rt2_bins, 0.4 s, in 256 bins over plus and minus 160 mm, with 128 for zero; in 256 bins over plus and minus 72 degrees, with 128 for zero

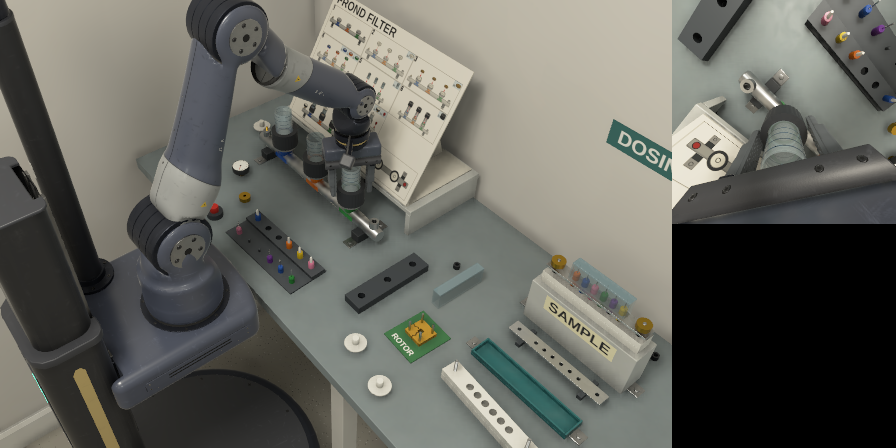R 462 13 899, 0 0 -100, -89 46 0, 63. Base. Camera -233 -850 1892, 43 57 -70, 79 -61 -1

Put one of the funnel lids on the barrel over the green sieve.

0 128 128 131 128 128 128 99 128 128 128
